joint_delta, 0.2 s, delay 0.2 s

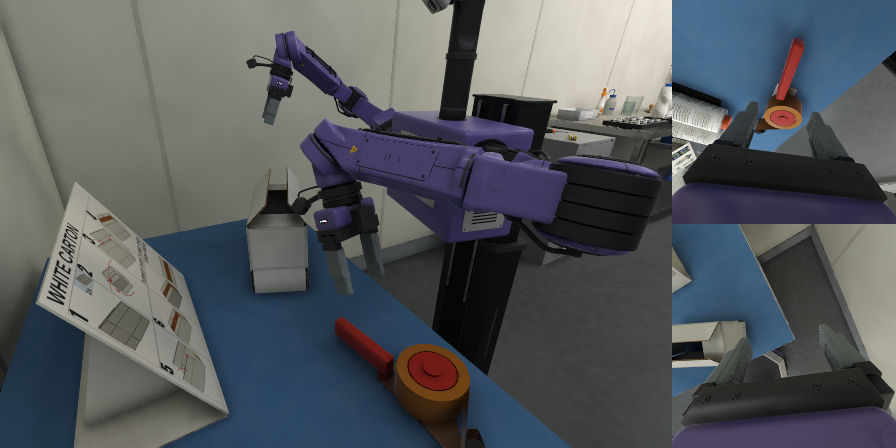R joints 154 79 61 110 -33 -127 -102, 445 -387 323, 34 -1 -94, -4 -100 0, 94. L joints 118 64 72 123 -20 -145 -124, 380 297 161, -16 33 -93, -86 -50 -3, 70. Torso joints 648. Base. Camera 553 736 473, -26 -87 -42, -96 28 1

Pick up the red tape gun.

R499500500500499500500500 L428597530551404516381500 B500500500
